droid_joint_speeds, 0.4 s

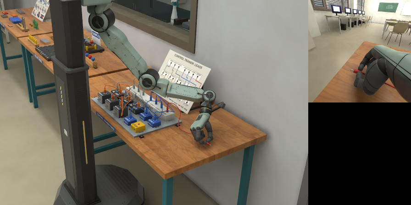R joints 46 34 50 -51 -91 141, 365 -576 18, -3 -53 -85, -99 -8 8, 0, tips 22 41 128, 25 66 131, 8 54 76, -13 51 67. Torso joints 616. Base. Camera -766 -1839 1078, 48 76 -44, 84 -54 1

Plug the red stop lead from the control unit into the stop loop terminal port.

[0.00, -0.02, 0.10, 0.00, -0.05, -0.06, 1.00, 0.000, 0.000, 0.000, 0.000, 0.000, 0.000, 0.000, 0.000, 0.000, 0.000, 0.000, 0.000, 0.000, 0.000, 0.000, 0.000]
